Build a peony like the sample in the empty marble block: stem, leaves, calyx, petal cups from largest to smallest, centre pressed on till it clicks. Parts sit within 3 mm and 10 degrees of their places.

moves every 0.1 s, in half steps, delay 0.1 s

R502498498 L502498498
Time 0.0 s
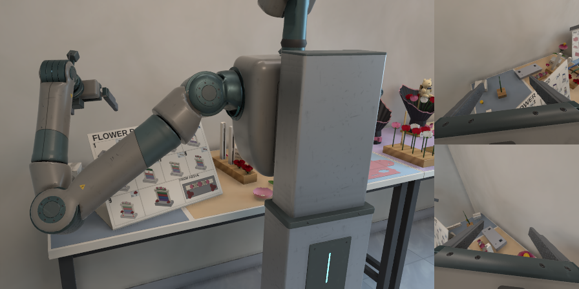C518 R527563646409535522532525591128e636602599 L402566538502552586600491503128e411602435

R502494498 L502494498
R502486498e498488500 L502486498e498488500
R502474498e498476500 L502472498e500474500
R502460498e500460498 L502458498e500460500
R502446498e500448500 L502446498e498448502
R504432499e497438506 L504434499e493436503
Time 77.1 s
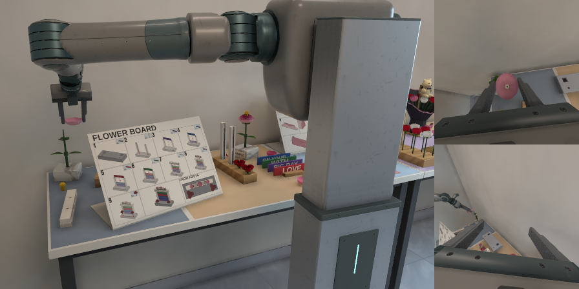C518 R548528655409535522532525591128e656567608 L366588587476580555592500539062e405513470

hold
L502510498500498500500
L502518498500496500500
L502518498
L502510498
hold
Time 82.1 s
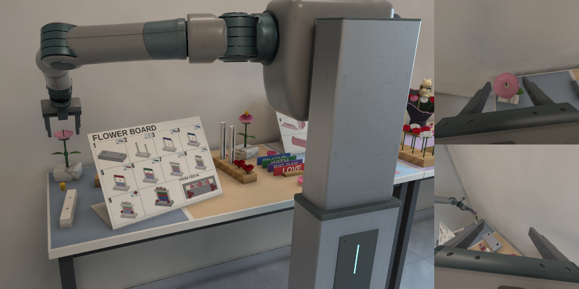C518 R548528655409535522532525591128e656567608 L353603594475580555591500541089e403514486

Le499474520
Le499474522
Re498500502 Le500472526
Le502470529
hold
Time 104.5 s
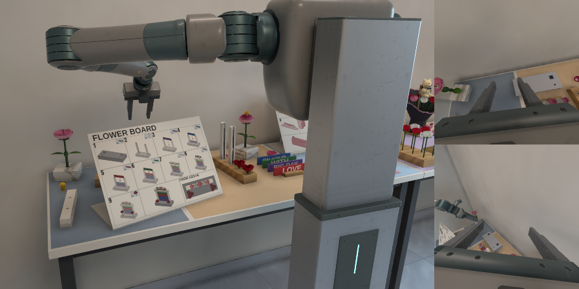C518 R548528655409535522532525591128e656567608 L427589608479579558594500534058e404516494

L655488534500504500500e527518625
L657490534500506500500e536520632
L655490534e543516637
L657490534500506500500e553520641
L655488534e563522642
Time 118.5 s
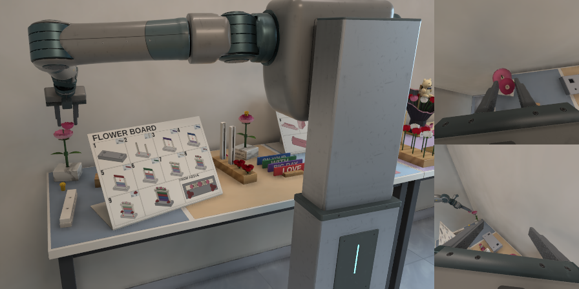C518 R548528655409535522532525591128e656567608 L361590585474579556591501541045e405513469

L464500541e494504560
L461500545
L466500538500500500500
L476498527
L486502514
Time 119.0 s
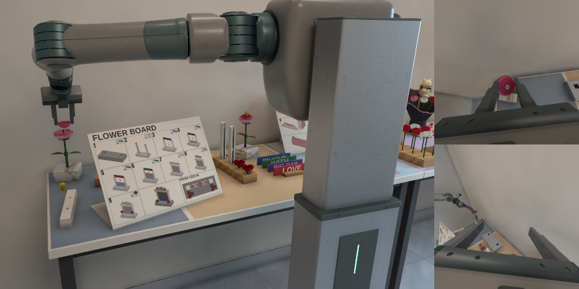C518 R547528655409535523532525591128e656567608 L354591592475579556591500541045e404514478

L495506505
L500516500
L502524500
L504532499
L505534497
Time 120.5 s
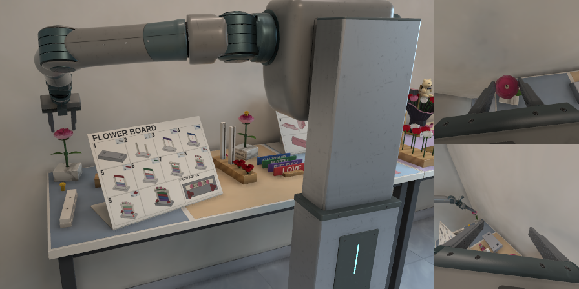C518 R548528655409535522532525591128e656567608 L353598594475579556591500541063e404516482

L508476489
L511452481500502500497
L513424480500510500500
L520408487500518500500
L532418501500526500497
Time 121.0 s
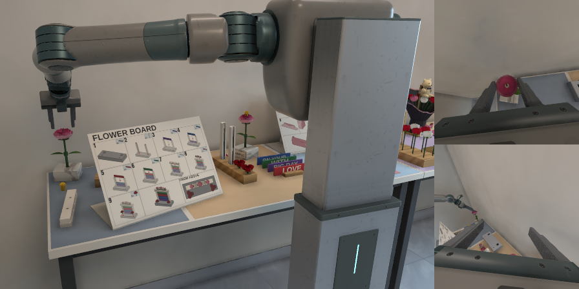C518 R547528655409535522532525591128e656567608 L353593592475579556592500540060e404514478

L554446518500530498500
L582480536500534498497
L606510547500538498500
L627528559500542500497e497504536
L635534560502544500500e498506544
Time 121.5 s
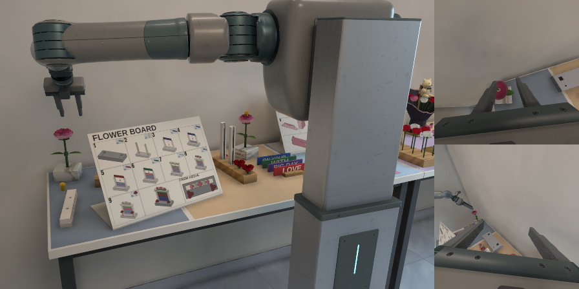C518 R548528655409535522532525591128e656567608 L364584595487579560598500520054e404513477

L641536562502544500497e499512550
L641538560500544498500
L641540560500544498500
L641540560500544498500
L639538560500544500500
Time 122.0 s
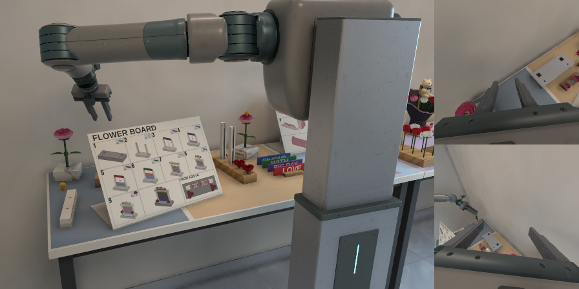C518 R548528655409535522532525591128e656567608 L391592608506579561600500491048e404515485

L639538560502544500500
L641538558502544500500e510526582
L641538558500544498500
L639538558500544500500
L639538558500544500500
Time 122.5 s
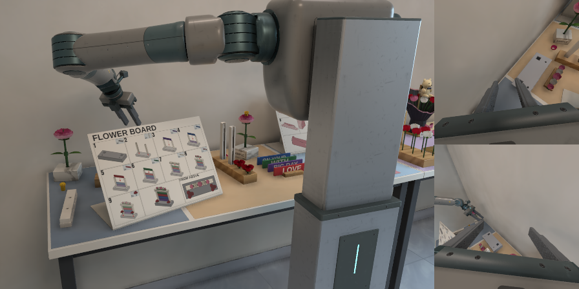C518 R548528655409535523532525591128e656567608 L418600620524578557592500462048e405520500

L639540556500544500500
L637538556502544498500
L637538556502544498500
L638540554500544500500
L640540552500542500500e555542609
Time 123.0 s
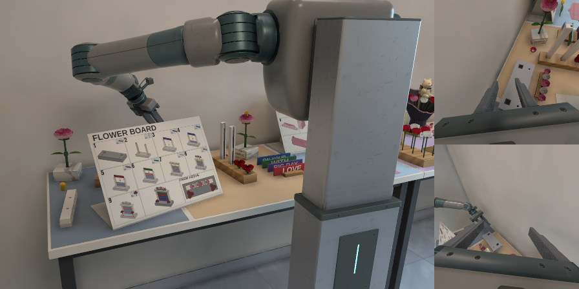C518 R548528655409535522532525591128e656567608 L444608632540578548577500436048e410528518

L641542548500542500500e561540608
L639542544502544500500
L640544540502544500500
L640546536500544500500
L641548532500544500500
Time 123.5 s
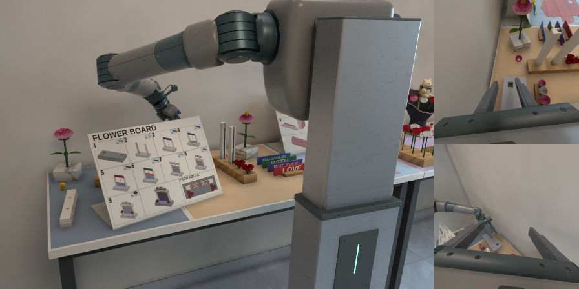C518 R548528655409535523532525591128e656567608 L471617642552578534555500416048e422536538

L639548528500544500500
L636548523502542500500
L623544517502538500500
L605536513502532500500
L580528507500524500500
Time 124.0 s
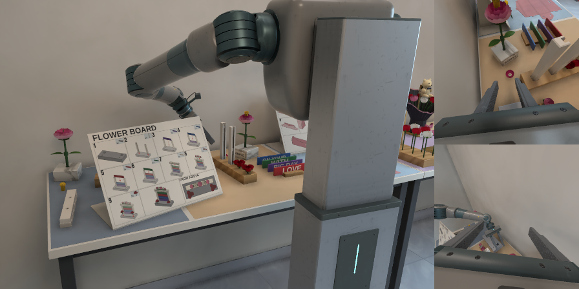C518 R548528655409535523532525591128e656567608 L498627648560578517528500404048e440546557

L558520502500518500500
L534512501
hold
hold
hold
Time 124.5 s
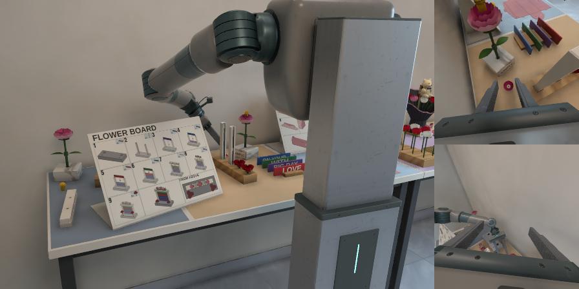C518 R548528655409535522532525591128e656567608 L510631649562578510516500401048e450549564

hold
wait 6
L496498497
hold
hold
L499498496
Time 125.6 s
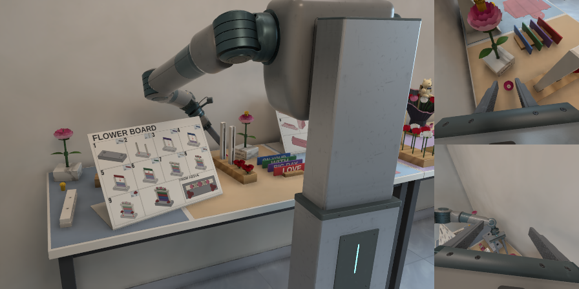C518 R548528655409535522532525591128e656567608 L510631649562578510516500401048e450549564

hold
hold
L507512497
L513528496
L519546497
L519554497
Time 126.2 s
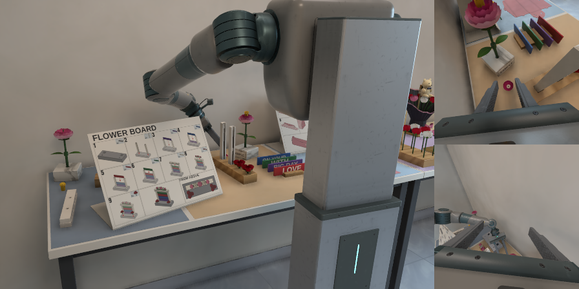C518 R548528655409535522532525591128e656567608 L510634649562578510516500401048e450550564

L515550496
L511540495500500500497
L507528495
L503518496500500500497
hold
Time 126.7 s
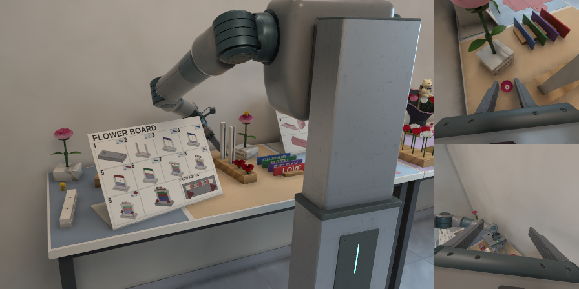C518 R548528655409535522532525591128e656567608 L513643649562578510516500401042e456556565

L500502498502500500497
hold
L500498498500500500497
hold
L500498498500500500497
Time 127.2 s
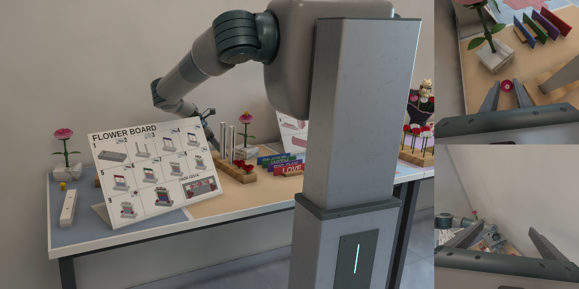C518 R548528655409535522532525591128e656567608 L513644649562578510516500401036e457557565

hold
hold
L497474495500498500497
L489450494500496500500
L460428494500486500500e436454481
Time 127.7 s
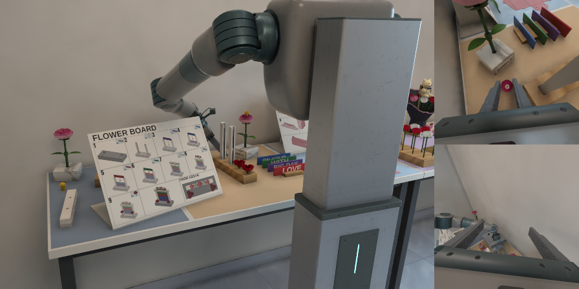C518 R548528655409535522532525591128e656567608 L513642649562578510516500401034e456557565

L428422492500476500497
L397420487500464500500
L379420483500458500500
L368424477500454500500
L365428473500452498497
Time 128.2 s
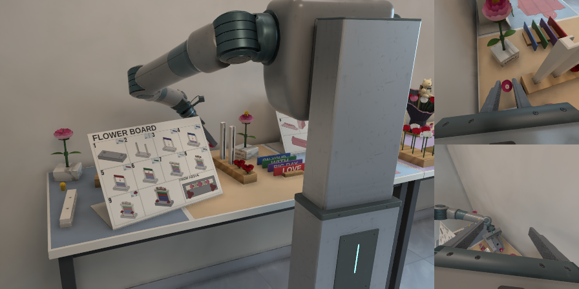C518 R548528655409535522532525591128e656567608 L497628647558578522535500406032e439546556

L361434466500452498500
L361442458500452498500
L360448450500452500500e422446396
L361456444500452500500e430448395
L361460438500452500500
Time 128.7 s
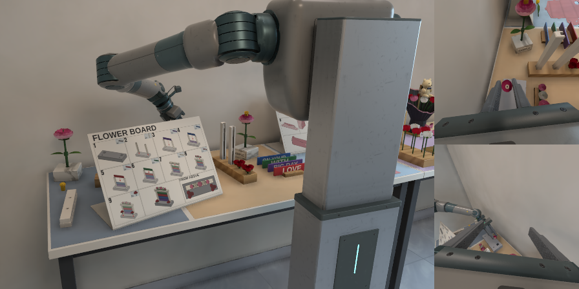C518 R548528655409535522532525591128e656567608 L469616640548578540564500423031e420536536

L362464434500452500500
L360464432500452500500
L361466430500452500500
L360466432502452500500
L361466430502452500500e473464405
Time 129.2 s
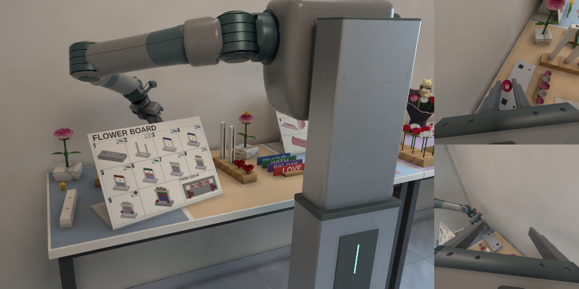C518 R548528655409535522532525591128e656567608 L441609627533578554585500448031e409526514

L361466430500452500500e478464410
L361466430500452500500e482462411
L361464430500452500500
L359466427500452500500
L359466427500452500500
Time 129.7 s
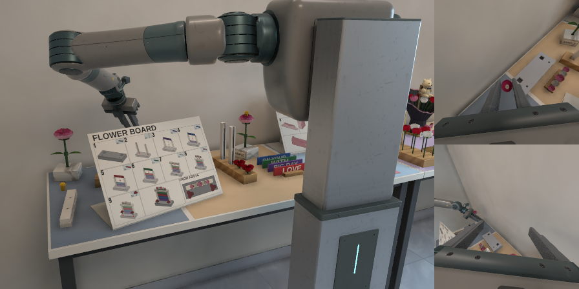C518 R548528655409535522532525591128e656567608 L413603614514578562598500478031e404519494

L359466427500452500500
L359466425500450502500
L359466425500450502500
L361464426500452502500
L363464428500452500500
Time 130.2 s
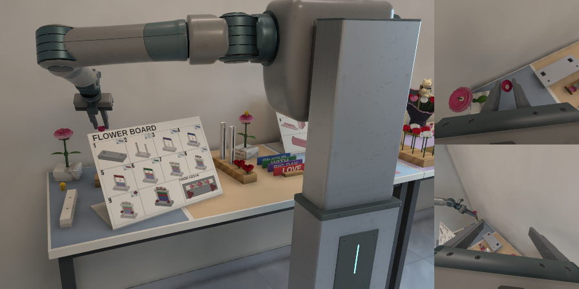C518 R548528655409535522532525591128e656567608 L385597600493578563599500511031e404515479

L376468432500456500500e503486466
L391472440500462500500e501484476
L418478454500470502500
L440484465500480502500
L467490479500488502500
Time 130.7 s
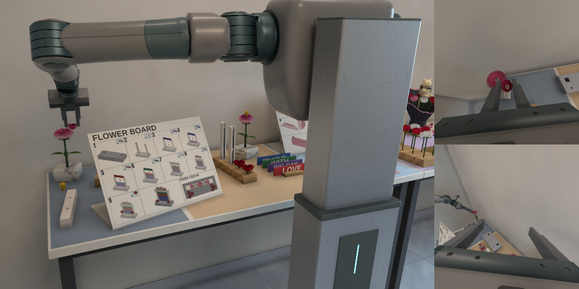C518 R548528655409535522532525591128e656567608 L362592588477578558593500537031e404513471

hold
hold
hold
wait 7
L506496501
hold
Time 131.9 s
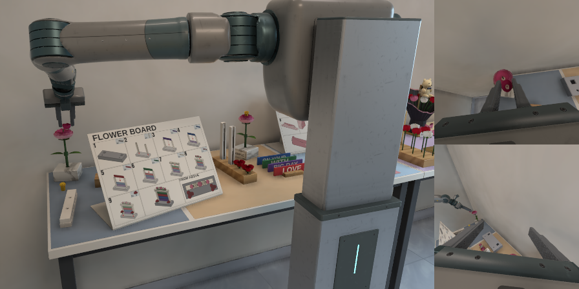C518 R548528655409535522532525591128e656567608 L359591586474578558591500540031e404512470

hold
hold
L504496499
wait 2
L490496511
L478496525
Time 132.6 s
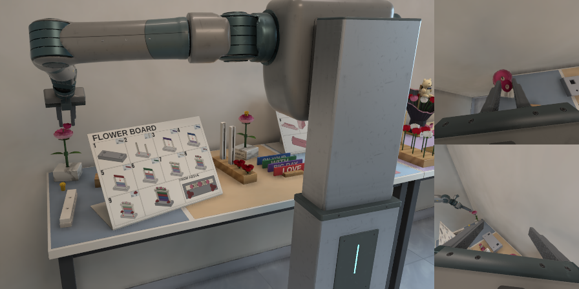C518 R548528655409535522532525591128e656567608 L360591586474578558591500540031e404512470

L469498536
L468498538
L471498530
L479498521
L488502512
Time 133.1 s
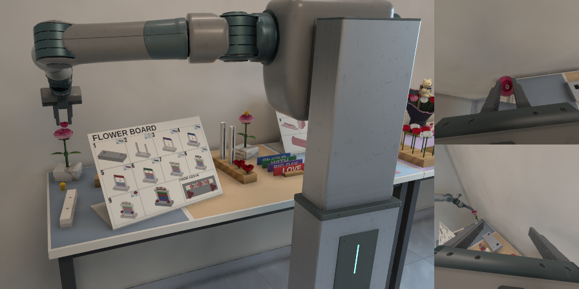C518 R547528655409535522532525591128e656567608 L354591592475578558591500540031e404513478

L497506506
L500514500
L502520498
L504522499
L507520497
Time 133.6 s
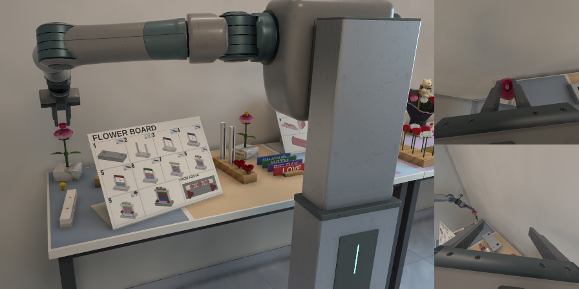C518 R548528655409535522532525591128e656567608 L352594594475578557591500540031e404514481

L507514497
hold
hold
hold
hold
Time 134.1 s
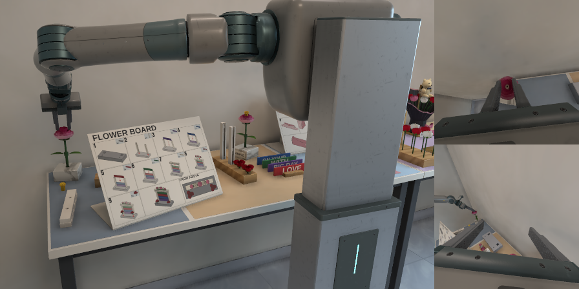C518 R548528655409535522532525591128e656567608 L353597594474578557591500540031e404515481

L502496498500500500521
hold
hold
hold
L505486493
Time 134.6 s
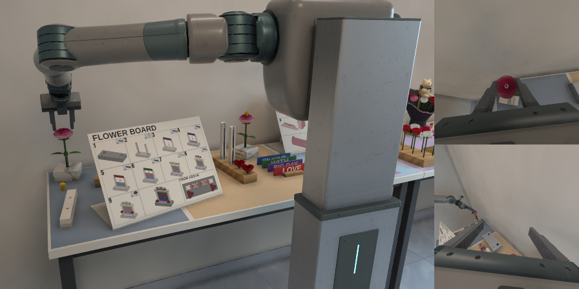C518 R548528655409535522532525591128e656567608 L353597594475578557591500540052e404515481

L508466483
L503456466502502500497
L488460444502504500500
L467478421504508501500
L448496400504512501500
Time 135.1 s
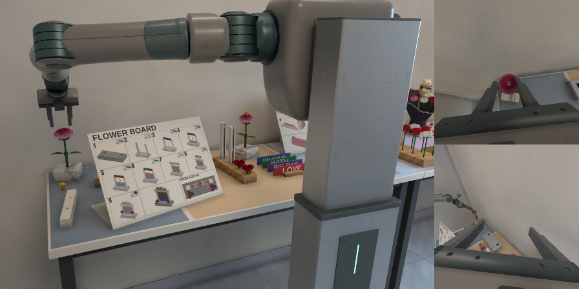C518 R548528655409535522532525591128e656567608 L352591588475577558592500539052e404514476

L445522389506516501500
L459548389506518501497
L486574403506518503500
L517598426506518503497
L542614447506518503500
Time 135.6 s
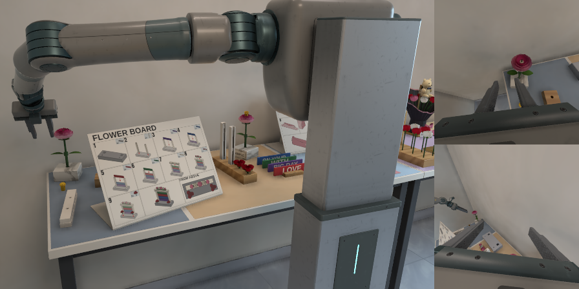C518 R547528655409535522532524591128e656567608 L344600568481575563596499529043e405513465

L558622462506518503497
L559618468506516503500
L556608474506514503497
L546588476504510503500
L535564483502508502497
